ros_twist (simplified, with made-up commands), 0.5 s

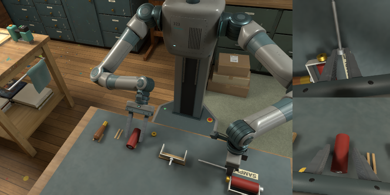R 655 -104 41, 73 2 -68, 2 -100 0, 60. L 659 338 28, 0 7 -100, -100 4 0, 21. Camera 1150 227 915, -62 -31 -72, -37 93 -7

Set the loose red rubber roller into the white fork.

right_twist: {linear: {x: 0.000, y: 0.000, z: 0.000}, angular: {x: 0.00, y: 0.00, z: 0.00}}
right_gripper: {position: 0.060}
left_twist: {linear: {x: -0.016, y: -0.066, z: 0.016}, angular: {x: -0.11, y: -0.01, z: 0.09}}
left_gripper: {position: 0.000}
